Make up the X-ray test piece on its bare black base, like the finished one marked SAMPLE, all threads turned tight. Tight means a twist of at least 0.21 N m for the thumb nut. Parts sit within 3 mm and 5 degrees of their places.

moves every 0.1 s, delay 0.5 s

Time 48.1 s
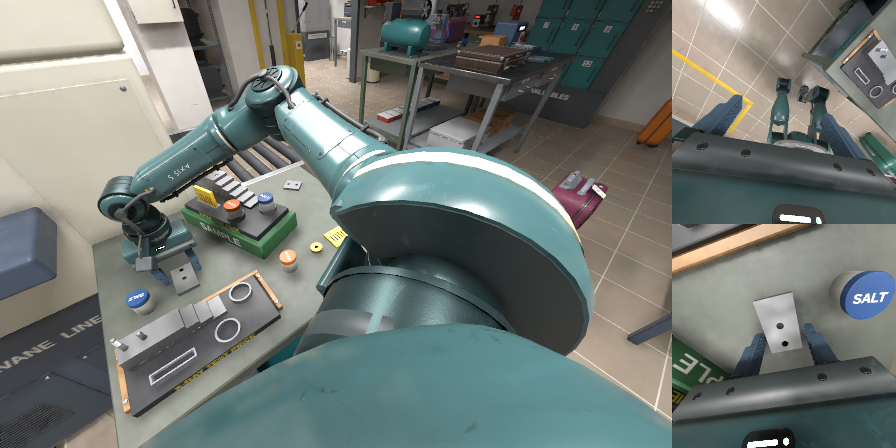C544 R413619332500600501420500440051e478532351 L417547220500600500542500591110e410505146 E435543

hold
R500483496499496500500
R501467489499489500500
R502459476499475500500e503478498
R503462464499462499500
R503470458499455498500
R504479457499454498500
R504483456498454498500
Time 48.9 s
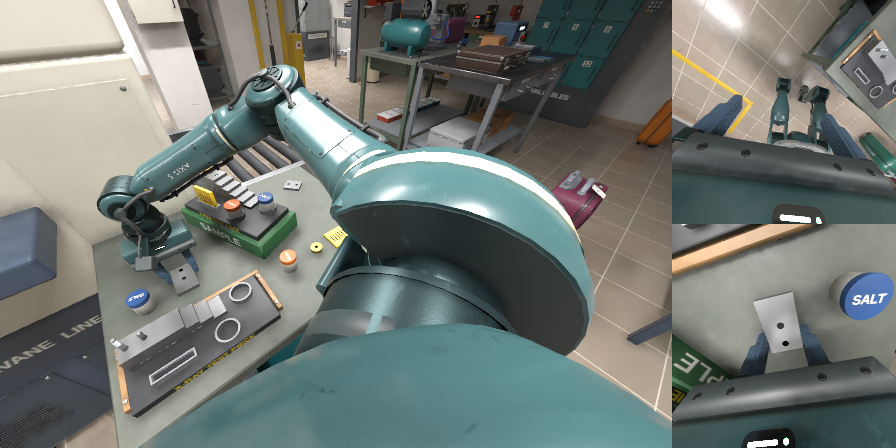C544 R414617331500600500421500438043e479531351 L417547220500600500542500591110e411505146 E435543

R504483456498453498500
R504485457499453498500e483493485
R504488459499455498500e482494484
R503497466499463498500e484498486
R502506476499473499500
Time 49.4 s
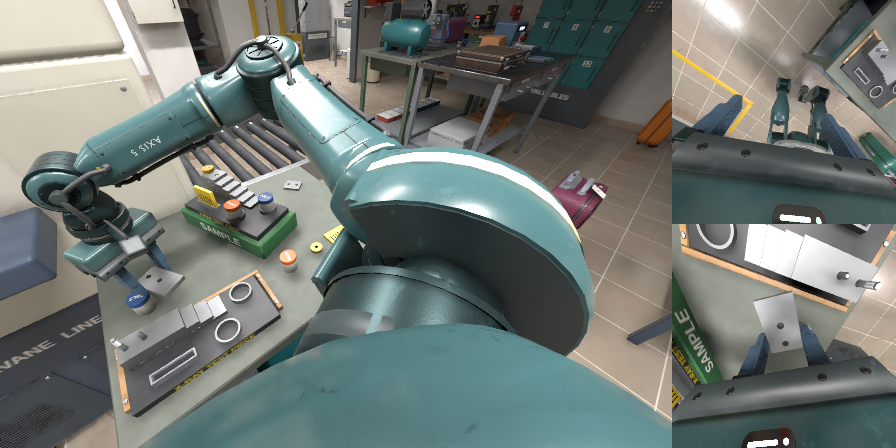C544 R415599314501600499476499403043e477523348 L417547220500600500542500591110e410505146 E435543

R501507487500486500500
hold
hold
hold
R500504501
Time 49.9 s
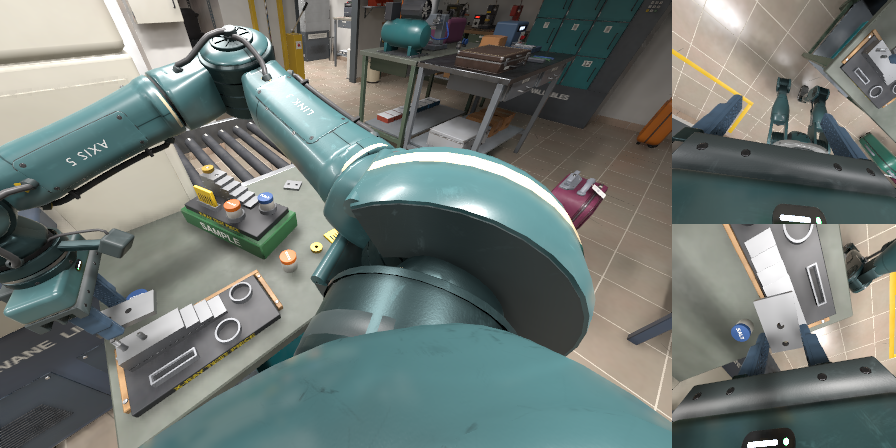C544 R417593293505600499553497415043e469520341 L417547220500600500542500591110e410505147 E435543

R499507500
R499509500
R500508500
R500505501
hold
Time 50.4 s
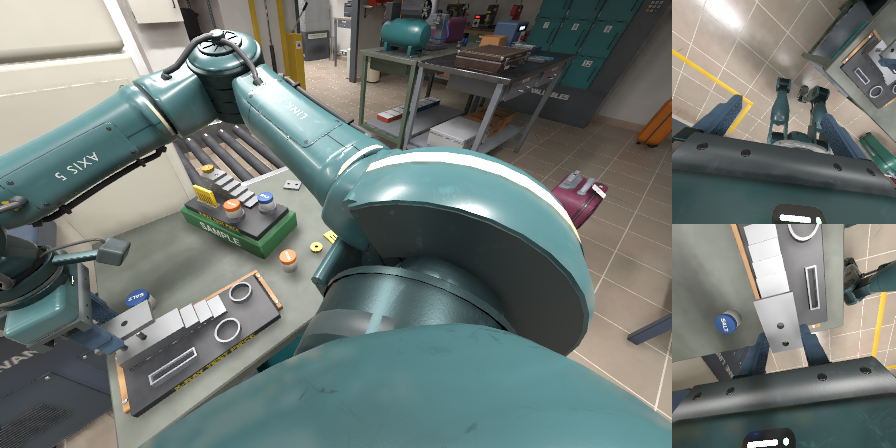C544 R417594289505600500563497423043e467521339 L417547220500600500542500591110e410505146 E435543

hold
hold
R499508500
R498515500500500501500
R500518500500500503500
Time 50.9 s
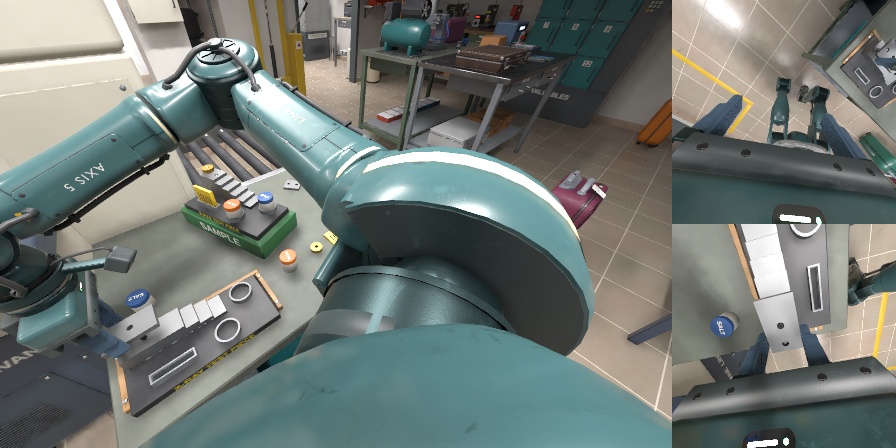C544 R417598289505600500563497422043e466523339 L417547220500600500542500591110e410505146 E435543

R500515500500499506500
R501510500
R501503500500500502500
hold
hold
R500501500500500500513
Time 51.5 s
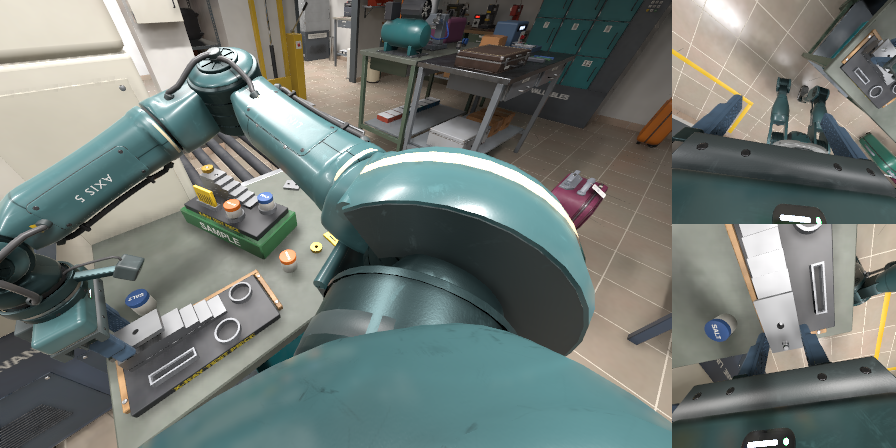C544 R417603289504600500563498422043e466526340 L417547220500600500542500591110e410505146 E435543

hold
hold
hold
hold
hold
